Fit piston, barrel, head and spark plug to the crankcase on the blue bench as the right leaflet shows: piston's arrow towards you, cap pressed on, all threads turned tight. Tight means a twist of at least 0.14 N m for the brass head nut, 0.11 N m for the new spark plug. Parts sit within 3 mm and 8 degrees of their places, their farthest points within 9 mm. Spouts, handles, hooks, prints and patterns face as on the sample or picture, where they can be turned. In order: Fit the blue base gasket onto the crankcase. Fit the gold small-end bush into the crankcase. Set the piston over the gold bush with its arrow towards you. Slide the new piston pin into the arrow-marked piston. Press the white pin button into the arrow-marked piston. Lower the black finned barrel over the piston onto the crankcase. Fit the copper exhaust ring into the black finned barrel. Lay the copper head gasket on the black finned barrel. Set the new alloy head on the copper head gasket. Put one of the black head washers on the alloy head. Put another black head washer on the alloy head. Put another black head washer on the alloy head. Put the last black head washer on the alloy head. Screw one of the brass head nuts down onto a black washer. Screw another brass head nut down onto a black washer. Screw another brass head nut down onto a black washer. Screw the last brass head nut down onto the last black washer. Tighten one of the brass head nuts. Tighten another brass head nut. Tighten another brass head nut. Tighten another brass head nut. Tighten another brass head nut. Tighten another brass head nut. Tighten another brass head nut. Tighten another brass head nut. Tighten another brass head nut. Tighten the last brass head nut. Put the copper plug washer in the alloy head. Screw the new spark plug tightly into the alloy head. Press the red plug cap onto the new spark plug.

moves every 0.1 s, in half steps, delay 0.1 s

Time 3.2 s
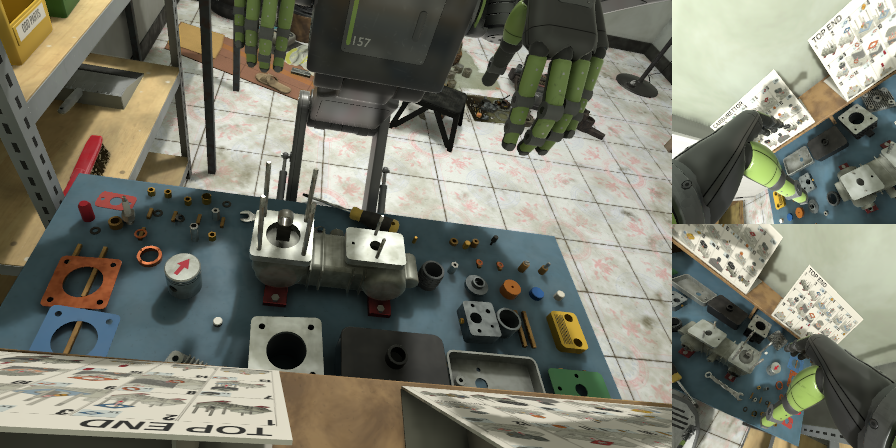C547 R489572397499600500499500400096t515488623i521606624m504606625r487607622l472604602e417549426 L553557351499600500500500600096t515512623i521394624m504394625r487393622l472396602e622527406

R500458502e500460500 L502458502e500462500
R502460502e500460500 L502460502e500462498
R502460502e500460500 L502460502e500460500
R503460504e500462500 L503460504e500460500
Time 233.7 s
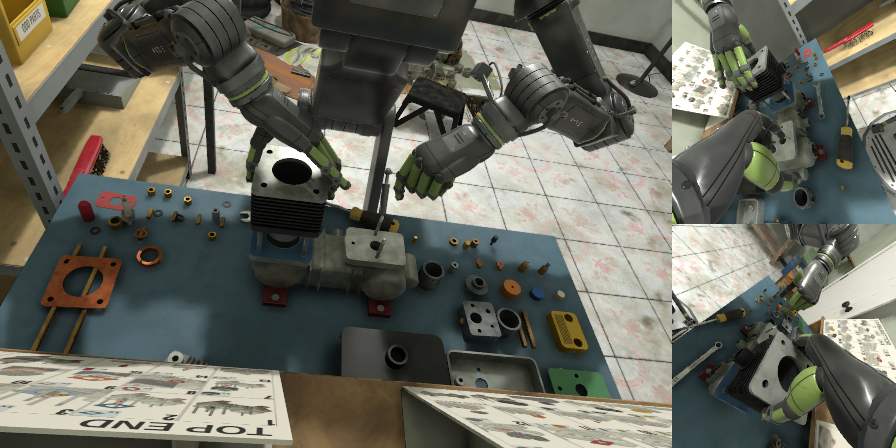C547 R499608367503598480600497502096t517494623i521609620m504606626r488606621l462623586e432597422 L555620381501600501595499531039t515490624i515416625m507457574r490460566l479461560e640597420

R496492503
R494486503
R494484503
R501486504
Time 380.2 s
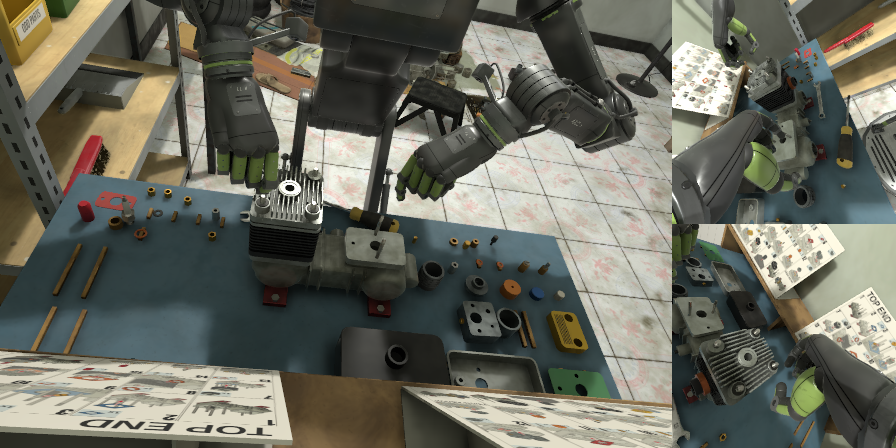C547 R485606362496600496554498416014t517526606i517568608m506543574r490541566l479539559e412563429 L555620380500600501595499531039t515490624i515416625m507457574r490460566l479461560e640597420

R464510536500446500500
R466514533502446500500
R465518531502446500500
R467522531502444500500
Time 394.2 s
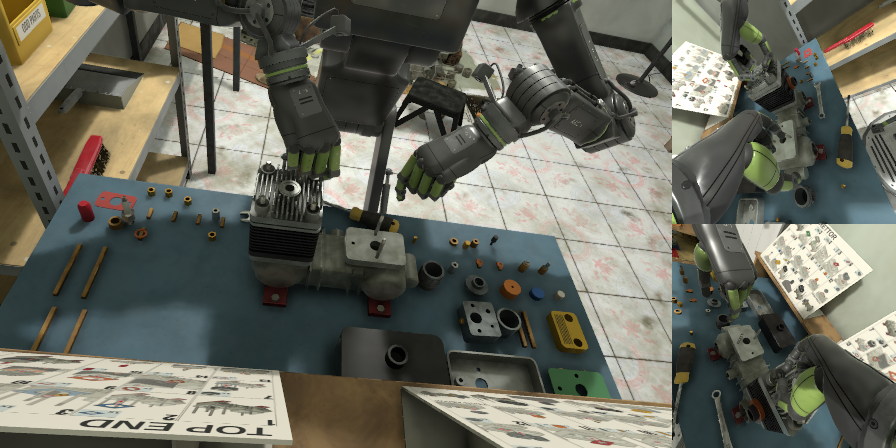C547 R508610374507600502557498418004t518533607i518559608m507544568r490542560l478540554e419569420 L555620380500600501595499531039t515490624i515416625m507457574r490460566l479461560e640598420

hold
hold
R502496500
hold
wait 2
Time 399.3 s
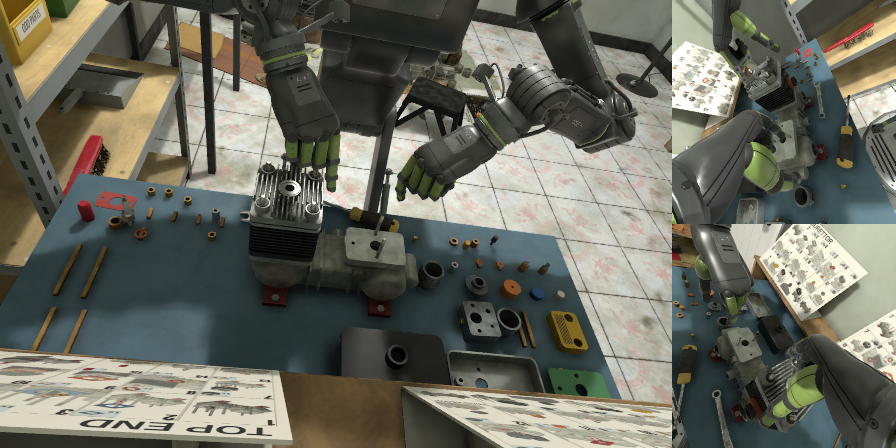C547 R504603375507600503558498418059t515494624i515593626m506543574r490540566l479539559e415565424 L556620380500600501595499531039t515490624i515416625m507457574r490460566l479461560e640598420

R409470516498492502500i500490500
R401482517498492502500t499504498i500488500
R401496515500492502500t500510500i500489500
R409520514500490502500t500512500i500488500
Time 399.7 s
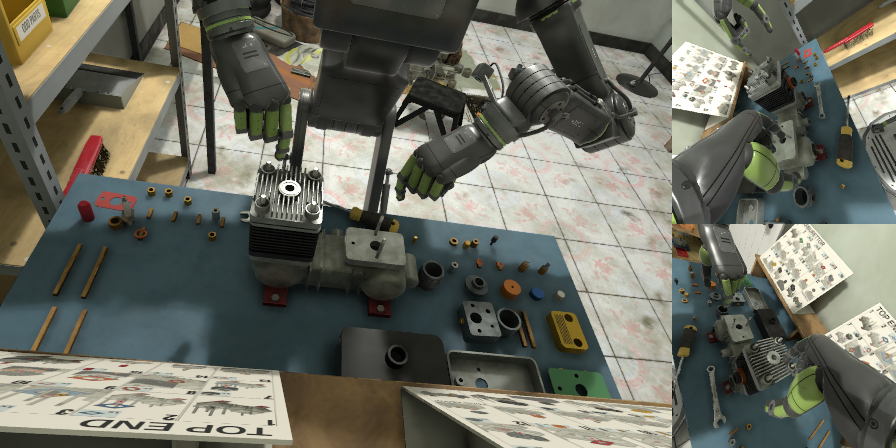C547 R484598378505600502563498422041t515506624i515580626m506543574r490540566l479539559e405557444 L555620381500600501595499531039t515490624i515416625m507457574r490460566l479461560e640598420

R423542511498488502500t500511500i500488500
R449570510499490504500t500509500i500494500
R474590505499490504500t500509500i500496500
R490598502498490502500t500506500
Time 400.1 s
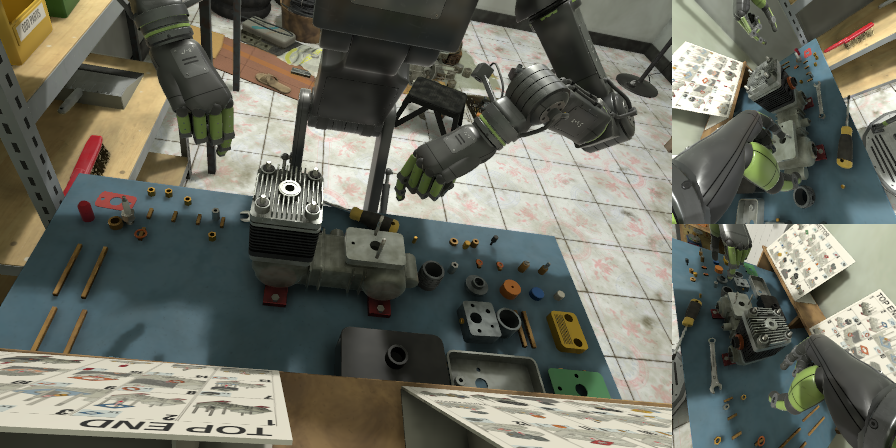C547 R469610379503600502569499427022t515519625i515569626m507543574r490540566l479539559e404555453 L555620381500600501595499531039t515490624i515416625m507457574r490460566l479461560e640598420

R498600502498492502500t501513497i502483495m500500499r500500499
R503598504498492502500t500504500i500499500m500501500r500500501
R503598504496492503500t501513497i502489497m500500499r500500499e507528474
R502598502497492505500t499498501i499508502m500500501r500500501
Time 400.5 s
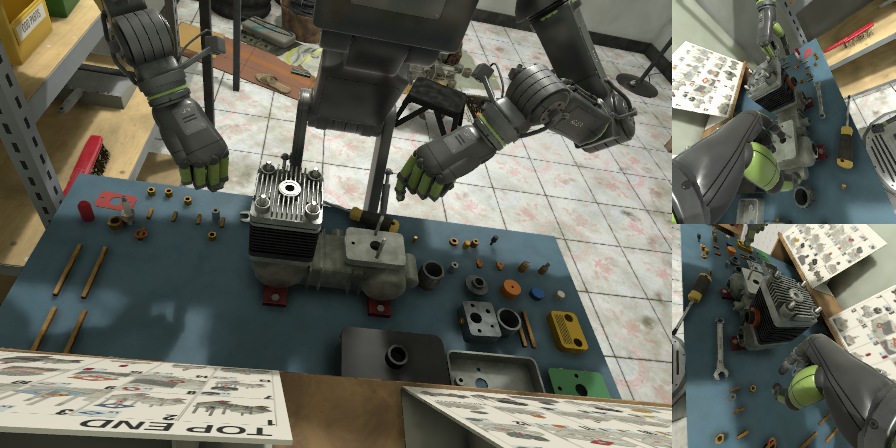C547 R469633379502600501573499432008t516529624i516561624m507544574r490540566l479539559e405561449 L555620380500600501595499531039t515490624i515416625m507457574r490460566l479461560e640598420

R502592500498492502500i499506501
R503580504
R503560504498498502500
R502530502
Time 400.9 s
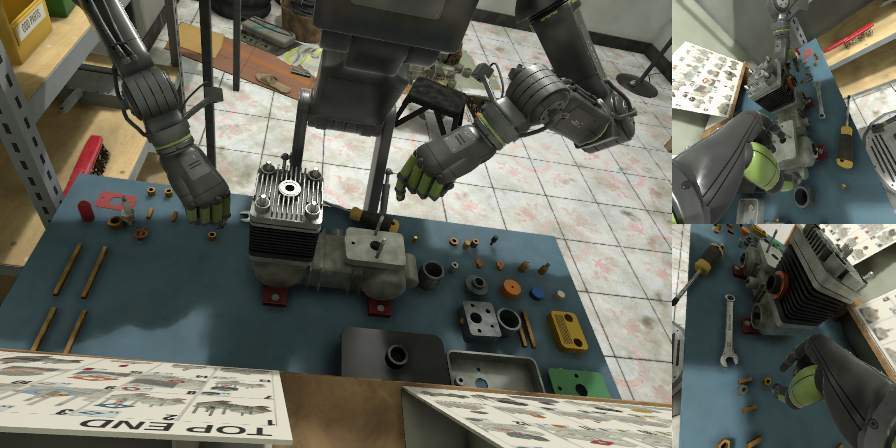C547 R469651379501600501576500435011t515528624i515565625m507543574r490540566l479539559e407567445 L555620380500600501595499531039t515490624i515416625m507457574r490460566l479461560e640598420

hold
R500498502
hold
R500500502
R502508500500498500500
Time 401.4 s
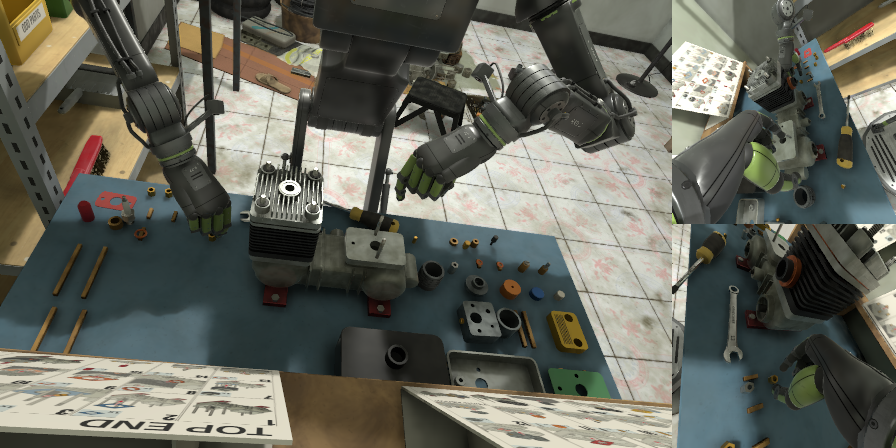C547 R469655379500600500576500436012t515528624i515566625m507543574r490540566l479539559e408570444 L555620380500600501595499531039t515490624i515416625m507457574r490460566l479461560e640598420

R502520500
R502524502
R500522502
R502510502
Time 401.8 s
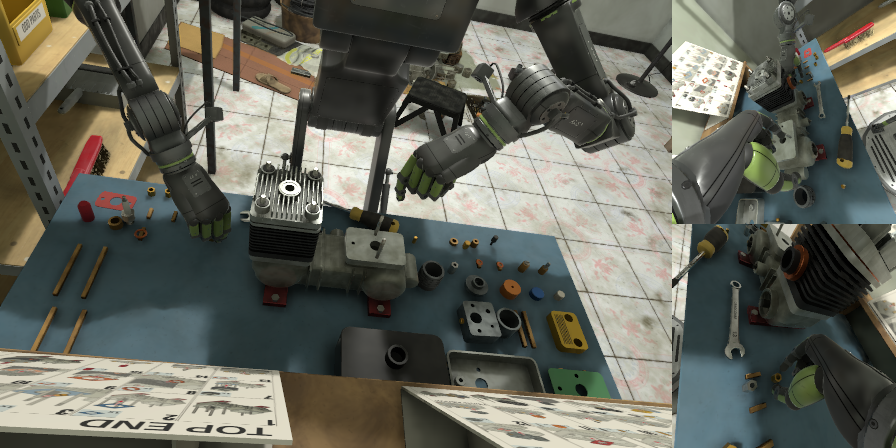C547 R469659378500600500577500436012t515528624i515566625m507543574r490540566l479539559e409572442 L555620380500600501595499531039t515490624i515416625m507457574r490460566l479461560e640598420

hold
hold
R500498502
Rt500506500i500496500
hold
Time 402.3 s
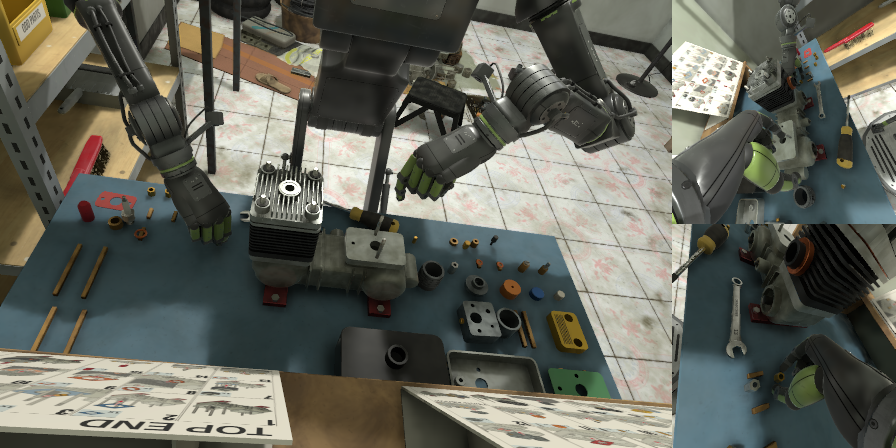C547 R469660378501600500577500436011t515529624i515565625m507543574r490540566l479539559e409572442 L555620380500600501595499531039t515490624i515416625m507457574r490460566l479461560e640598420

Ri500495500
Rt500504500i500495500
Rt500504500i500495500
Rt500504500i501495500
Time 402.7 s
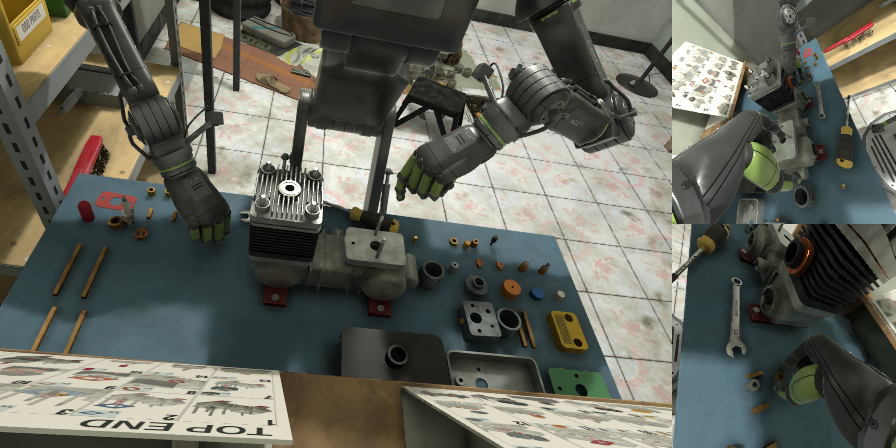C547 R469660378501600500577500436003t515534625i515560626m507543574r490540566l479539559e409572442 L555620380500600501595499531039t515490624i515416625m507457574r490460566l479461560e640598420

Rt501503499i501496499
Rt501508497i501491497m500500498r500500498l500500499
Rt501513495i502486494m500500497r500500497l500500497
Rt501514495m500500497l501500497
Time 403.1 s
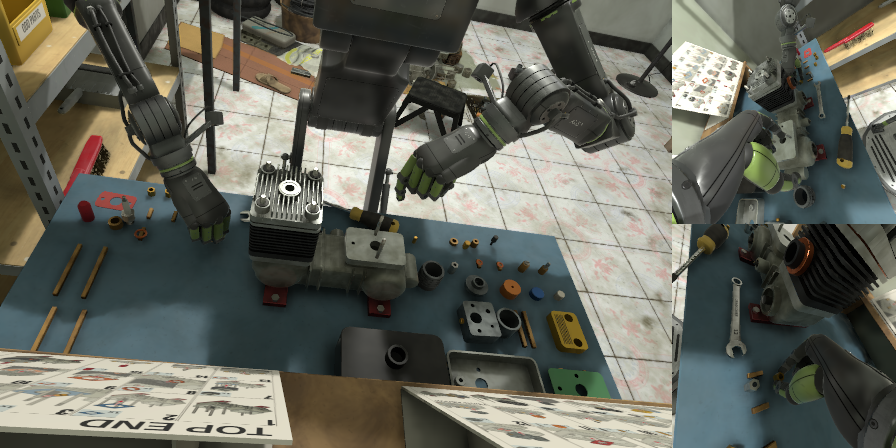C547 R469660378500600500577500436001t515535624i516559626m507544573r490540565l479539558e409572442 L555620380500600501595499531039t515490624i515416625m507457574r490460566l479461560e640598420

Rt501515495i502486495m500500497r500500497
R502490502m500500497r500500497l501501498
R502480502t502514495m500500497l500500498
R502470500m500500497r500500497l500500498
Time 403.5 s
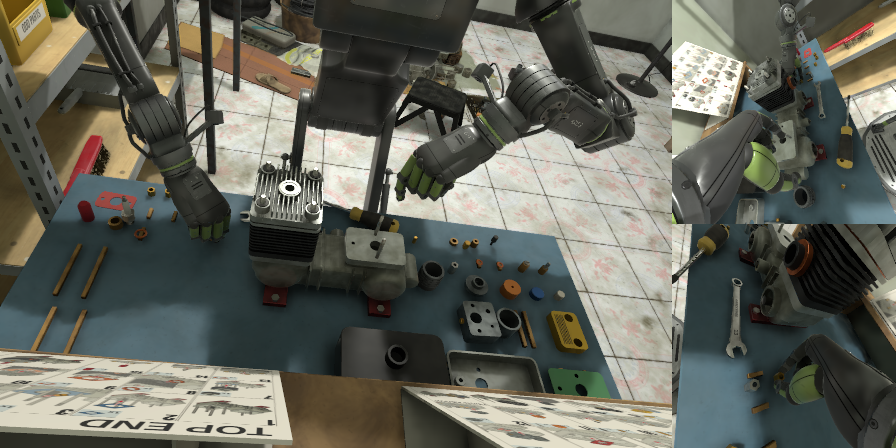C547 R469659378500600500577500436000t514536624i516558625m507544569r491540561l479540555e408571443 L555620380500600501595499531039t515490624i515416625m507457574r490460566l479461560e640598420

R502466502
R502476502m500500497r499500497l500501498
hold
Rt502514496m500500497r500501498l500501498
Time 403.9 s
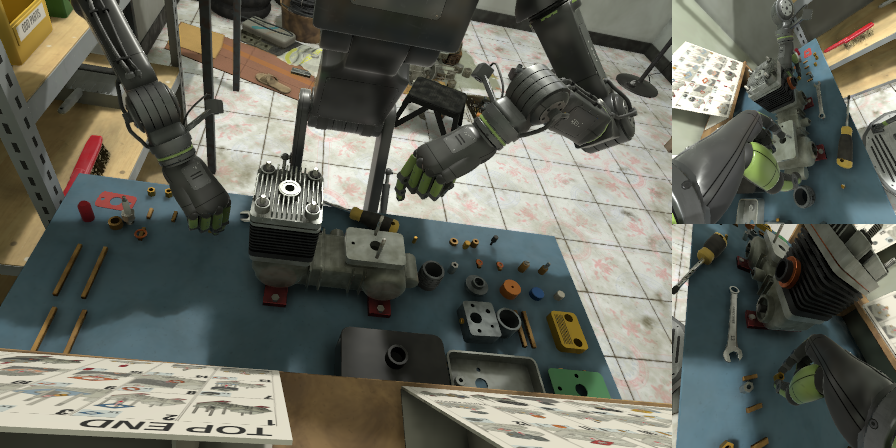C547 R469654379500600500577500436000t515536624i516558625m507544566r490540558l479540552e408569444 L555620380500600501595499531039t515490624i515416625m507457574r490460566l479461560e640598420

hold
hold
Rm500501498r499501499l500501499
R502496502
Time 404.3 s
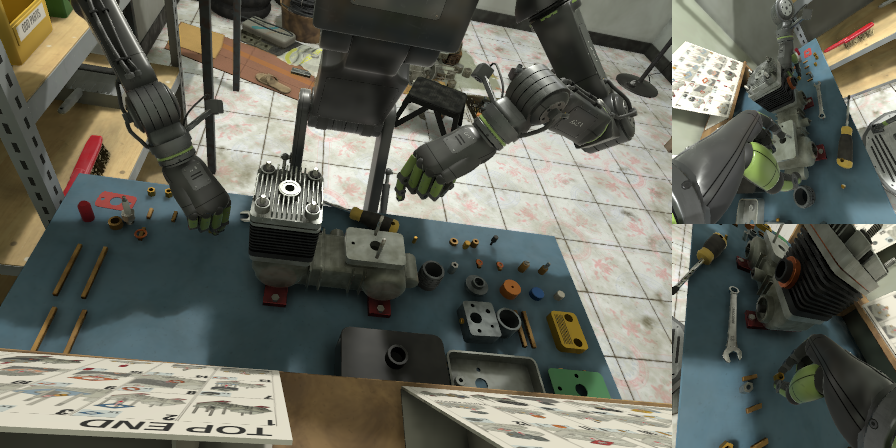C547 R469654378500600500577500436001t515536624i516558625m507544563r490541557l478541551e408570444 L555620380500600501595499531039t515490624i515416625m507457574r490460566l479461560e640598420

hold
R502496500r500502499
hold
hold
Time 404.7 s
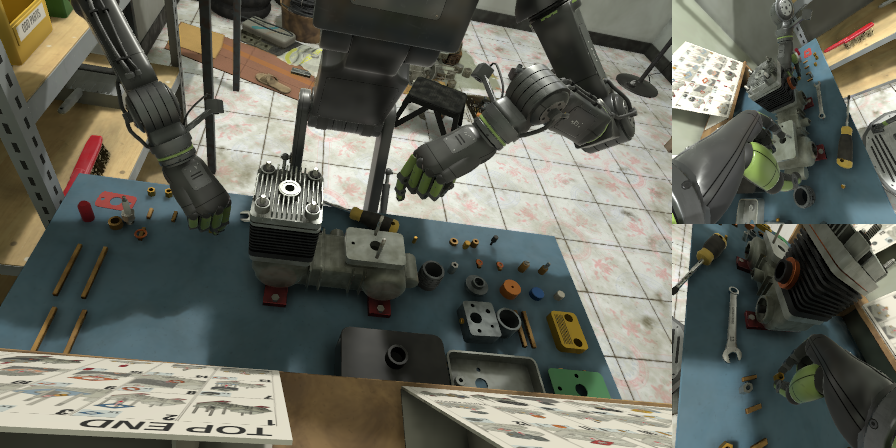C547 R469654378500600500577500436001t515536624i516558625m507545562r490543556l478542550e408570444 L555620380500600501595499531039t515490624i515416625m507457574r490460566l479461560e640598420

hold
R498476498500490500500
R495452493500478500500
R491426487500466500500
R489408486502456498500
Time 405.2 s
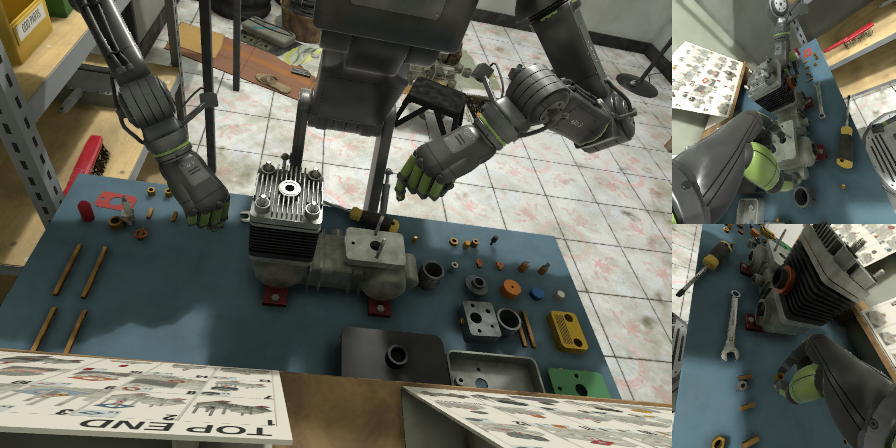C547 R468647377500600500584500445001t515536624i516558625m507545562r490543556l478542550e407566444 L555620380500600501595499531039t515490624i515416625m507457574r490460566l479461560e640598420

R491396483502450498500
R498394480502446498500
R515398475502444500500e517492442
R533404469502442500500
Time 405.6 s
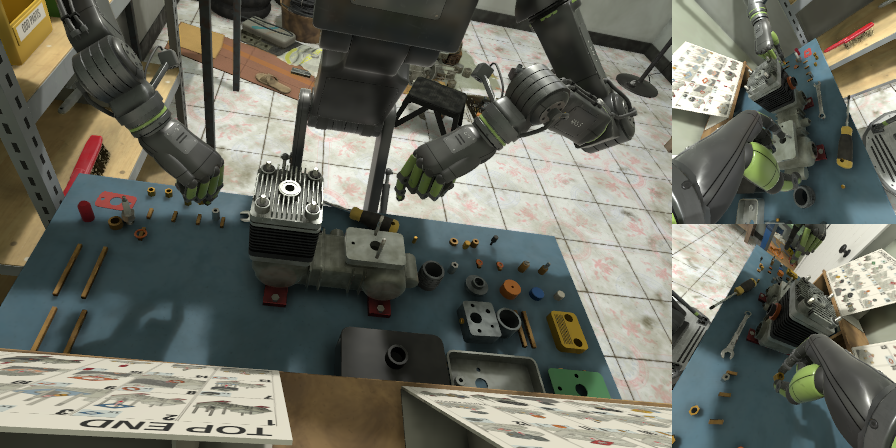C547 R466628374502600501597498476001t515536624i516558625m507545562r490543556l478542550e407564441 L555620380500600501595499531039t515490624i515416625m507457574r490460566l479461560e640598420

R552414463502444500500
R567426458502446500500
R575436457500446500500
R582444459500448500500
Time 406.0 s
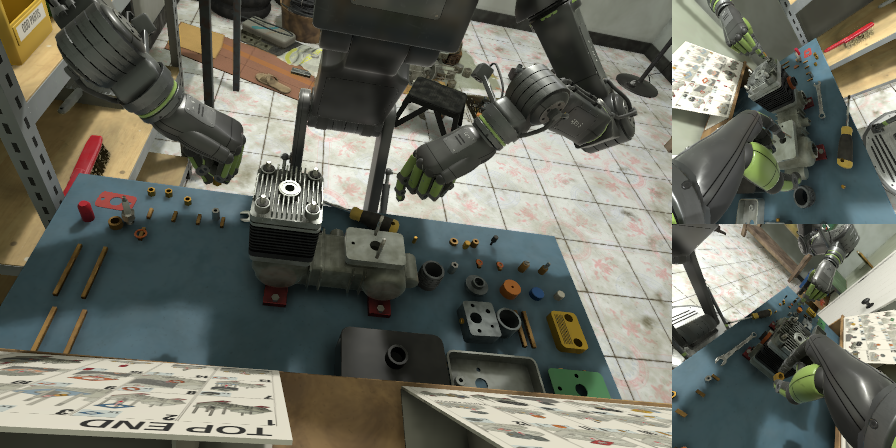C547 R476609366502600502598498519001t515536624i516558625m507545562r490543556l478542550e416564422 L555620380500600501595499531039t515490624i515416625m507457574r490460566l479461560e640598420

R591452466502448500500e589484401
R595462473502448500500
R593478484500454500500
R587494495500460500500
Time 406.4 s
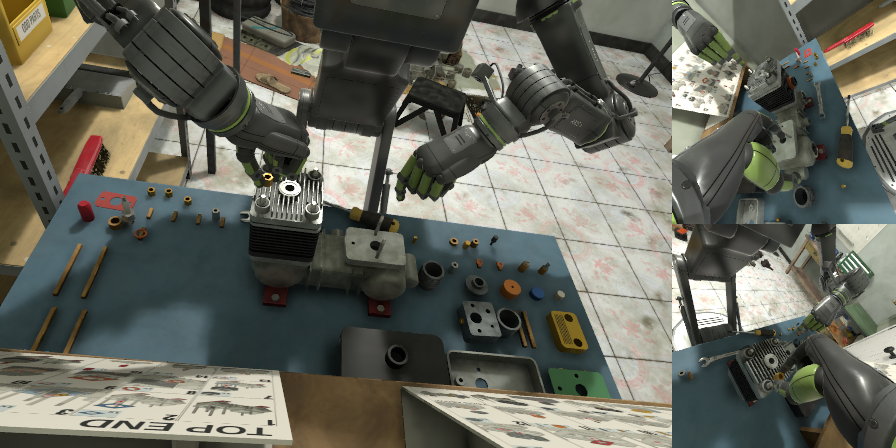C547 R495599358502600504583497556001t515536624i516558625m507545562r490543556l478542550e435561400 L555620380500600501595499531039t515490624i515416625m507457574r490460566l479461560e640597420

R561516500500470500500
R537530501500482498500
R515524503
hold
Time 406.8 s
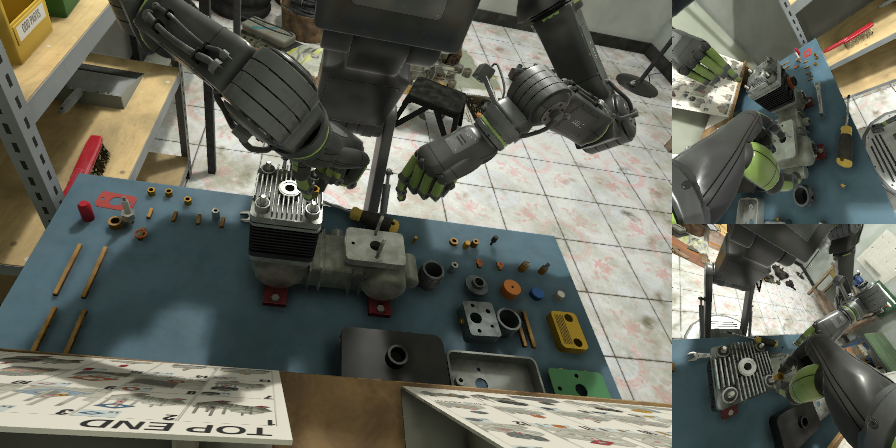C547 R509602357501600504568496574001t515536624i516558625m507545562r490543556l478542550e449563392 L556620380500600501595500531039t515490624i515416625m507457574r490460566l479461560e640597420

R498500502498500500500
R498498502
hold
R498502502
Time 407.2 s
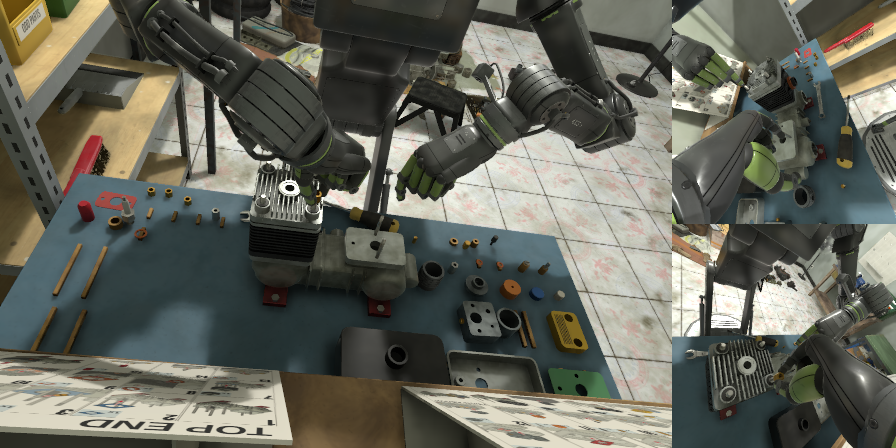C547 R510603357501600504567496574001t515536624i516558625m507545562r490543556l478542550e450564392 L556620380500600501595499531039t515490624i515416625m507457574r490460566l479461560e640597420

R498506502
hold
hold
Rt503514495
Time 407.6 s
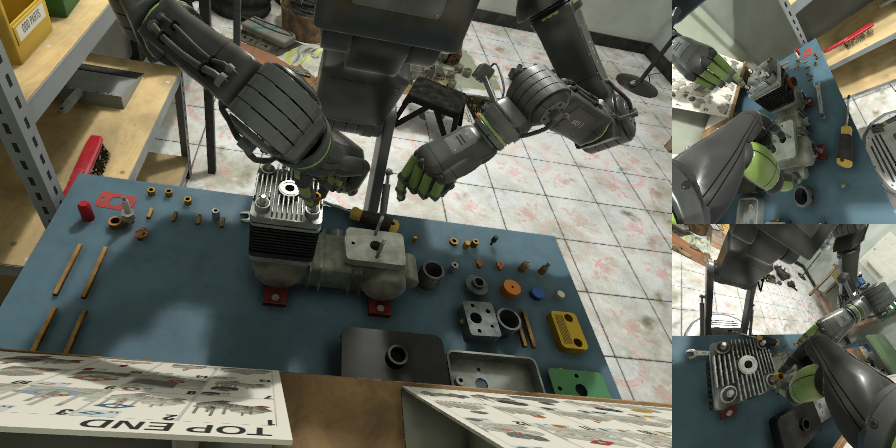C547 R510604357501600504567496574001t515536624i516558625m507545562r490543556l478542550e450564392 L556620380500600501595499531039t515490624i515416625m507457574r490460566l479461560e640597420

hold
hold
hold
R498498502
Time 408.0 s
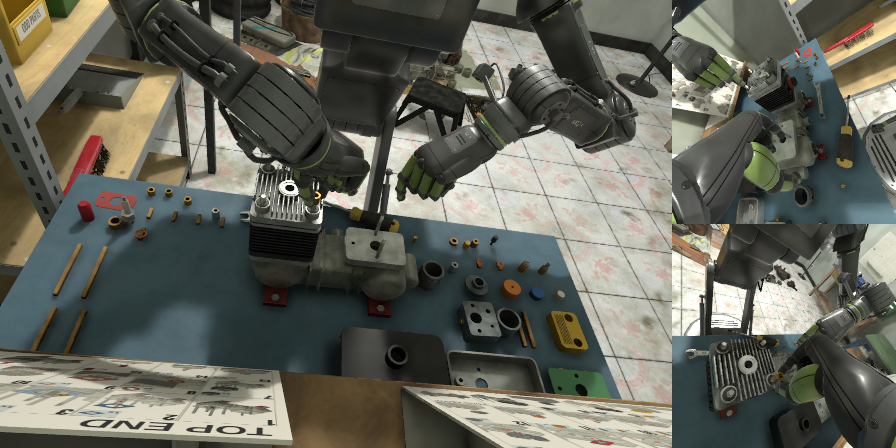C547 R510604357501600504567496574001t516536624i516558625m507545562r490543556l478542550e450564392 L556620380500600501595499531039t515490624i515416625m507457574r490460566l479461560e640597420

R496498503
hold
hold
hold
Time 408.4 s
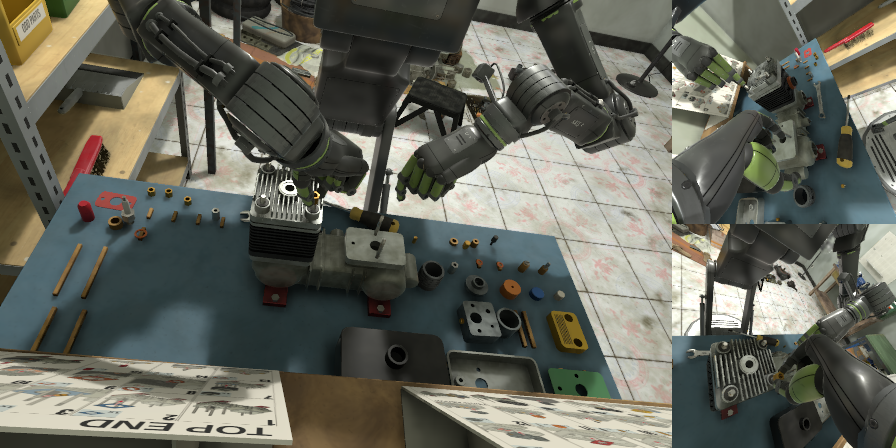C547 R509604357501600504567496574001t516536624i516558625m507545562r490543556l478542550e449564393 L556620380500600501595499531039t515490624i515416625m507457574r490460566l479461560e640597420

R503498504502500500500
hold
hold
R500498502
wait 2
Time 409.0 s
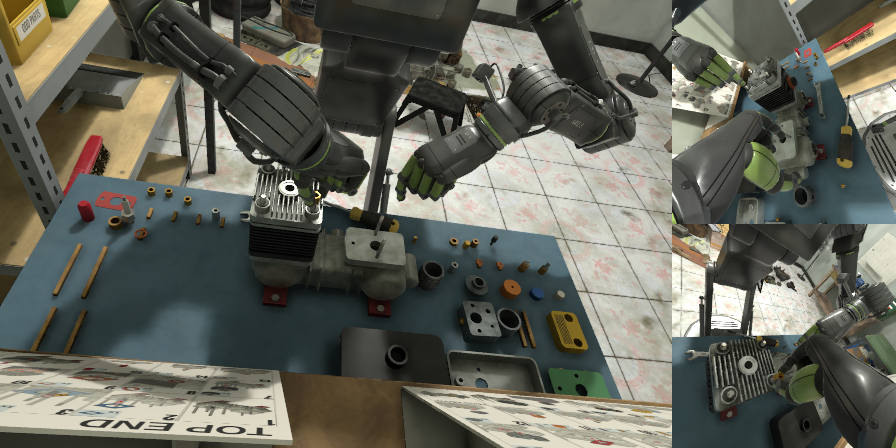C547 R510604357501600505567496574001t516536624i516558625m507545562r490543556l478542550e450564392 L556620380500600501595499531039t515490624i515416625m507457574r490460566l479461560e640597420

R498502502
R498508502
R498510502
R500510502
Re500494500
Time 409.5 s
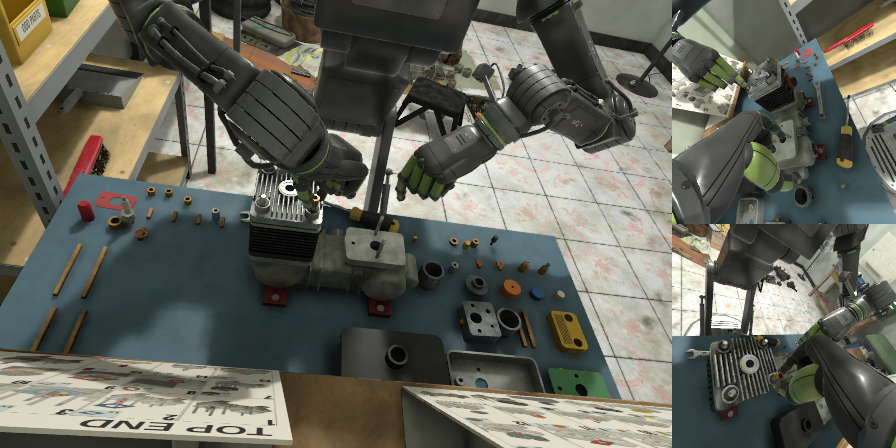C547 R509606357501600505567496574001t516536624i516558625m507545562r490543556l478542550e450565393 L556620380500600501595499531039t515490624i515416625m507457574r490460566l479461560e640597420

R500500502
hold
hold
R498498502
R498500502
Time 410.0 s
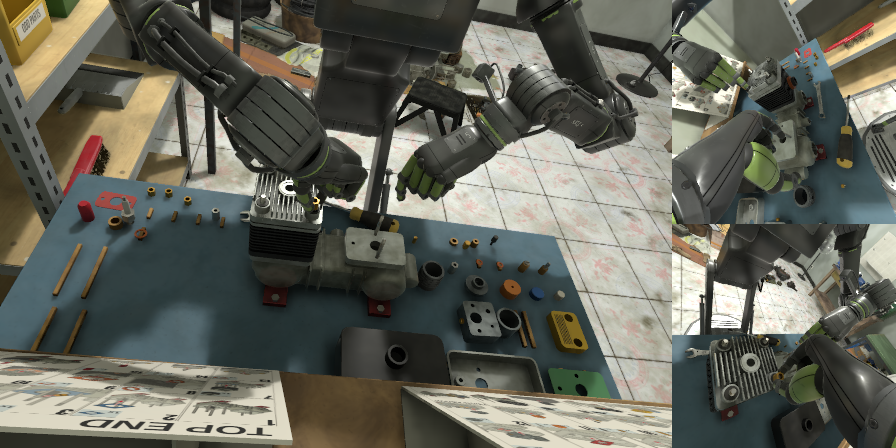C547 R510607357502600505567496574001t516536624i516558625m507545562r490543556l478542550e450564392 L556620380500600501595500531039t515490624i515416625m507457574r490460566l479461560e640597420

hold
Rt501514495
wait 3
R498498502500542500500t501515495i503484494
R496498503500582500500t501516494i503483493
R495498505500598500500
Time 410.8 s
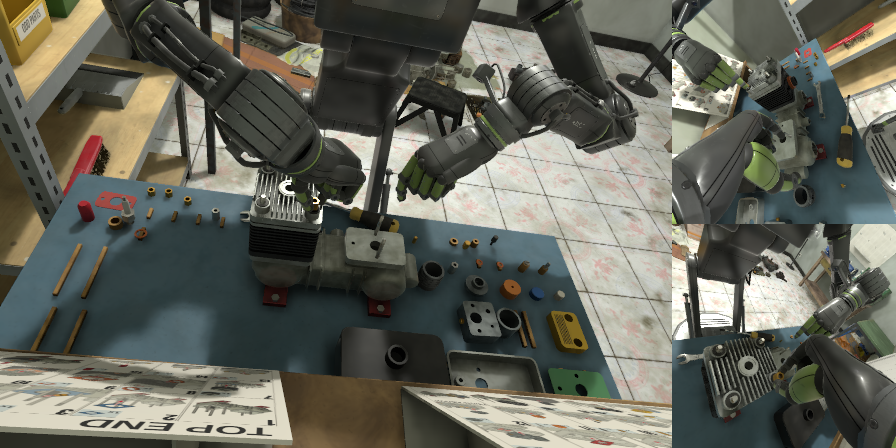C547 R509607357502600504586496551001t515536624i516558625m507545562r490543556l478542550e442566397 L556620380500600501595500531039t515490624i515416625m507457574r490460566l479461560e640597420

R497498505498598500500e422498558
R496498503498596498500
R498498502500594498500
R498498502500590498500
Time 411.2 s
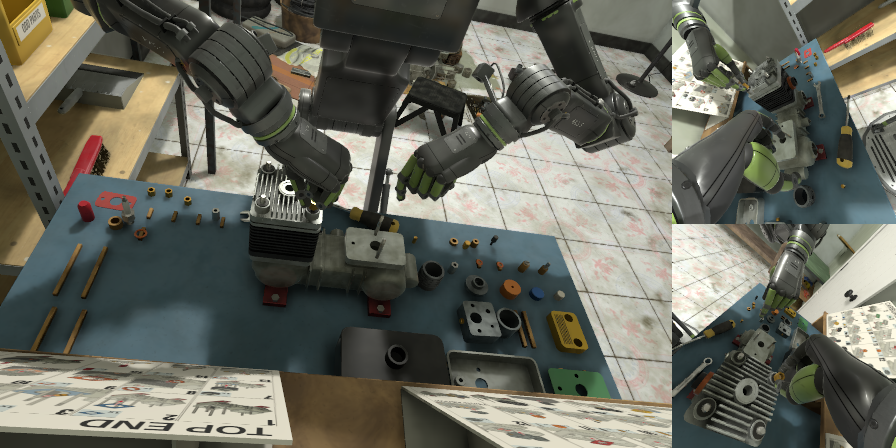C547 R509607358504600502598496480000t513537624i516559625m507545562r490543556l478542550e427565408 L556620380500600501595500531039t515490624i515416625m507457574r490460566l479461560e640597420

R499498504500584500500
R499498504500578500500t504516495
R499498504498578500500
R499498504498580500500
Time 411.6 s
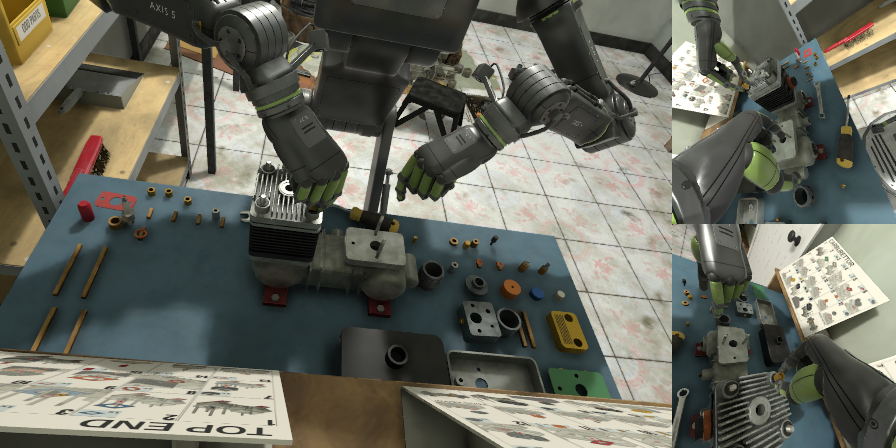C547 R509607358504600499569496427000t514537624i516559625m507545562r490543556l478542550e423563412 L556620380500600501595499531039t515490624i515416625m507457574r490460566l479461560e640597420

R501498504500586500500
R501498504500594502500
R501498504500600502500
R501498504500596502500
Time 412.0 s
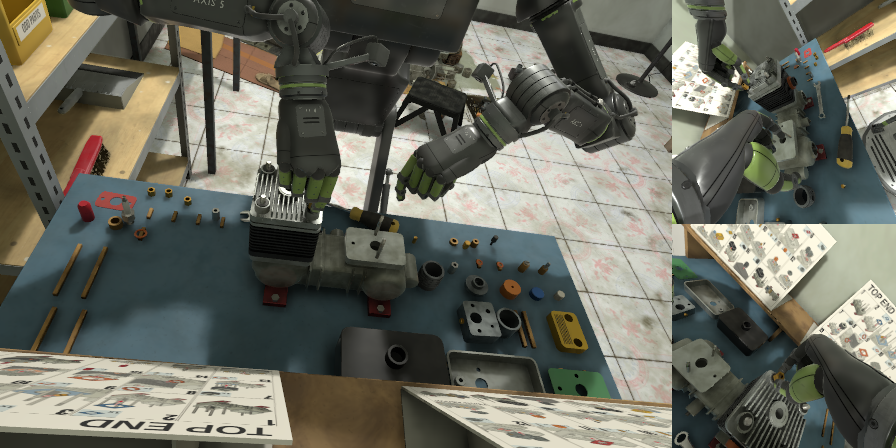C547 R509607358504600497516496401000t515537624i516559625m507545562r490543556l478542550e428566408 L555620380500600501595499531039t515490624i515416625m507457574r490460566l479461560e640597420

R501498504498562502500
R501498504498524502500
hold
hold
